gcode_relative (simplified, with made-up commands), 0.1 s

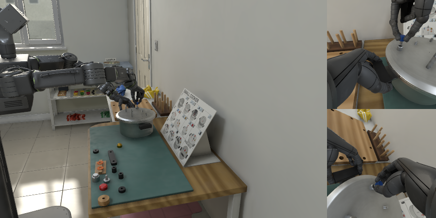R 651 -6 159, 0 1 -100, 86 50 0, 6, tips 12 28 104, 20 45 105, 5 49 105, -8 36 47, -18 35 43. L 610 54 90, 0 -64 -77, -100 -1 1, 59, tips 13 -11 104, 17 -82 105, 3 -83 105, -11 -79 102, -23 -79 90. Base. Camera 184 -1386 624, 40 86 -33, 91 -42 0

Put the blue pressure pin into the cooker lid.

T1 G91 G1 X1.0 Y0.5 Z-2.7 A0.0 B0.0 C0.0 S0.0
T2 G91 G1 X0.0 Y0.0 Z0.0 A0.0 B0.0 C0.0 S44.2
T2 M100 (thumb) 0.1 2.6 0.9
T2 M100 (index) -0.1 -3.6 0.0
T2 M100 (middle) 0.0 -2.0 0.0
